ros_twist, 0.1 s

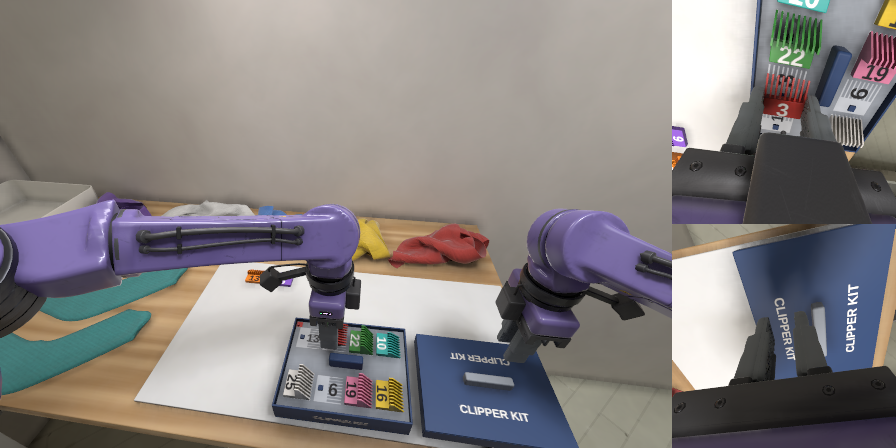R 380 -300 92, 0 0 -100, -98 20 0, 23. L 440 -17 73, 0 0 -100, -98 18 0, 40. Base. Camera 137 -6 521, 80 -5 -59, -6 -100 0

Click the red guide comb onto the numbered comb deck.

right_twist: {linear: {x: 0.000, y: 0.000, z: 0.000}, angular: {x: 0.00, y: 0.00, z: 0.00}}
right_gripper: {position: 0.023}
left_twist: {linear: {x: 0.003, y: 0.000, z: -0.039}, angular: {x: 0.00, y: 0.00, z: 0.00}}
left_gripper: {position: 0.030}
cmd_vel: {linear: {x: 0.000, y: 0.000}, angular: {z: 0.00}}
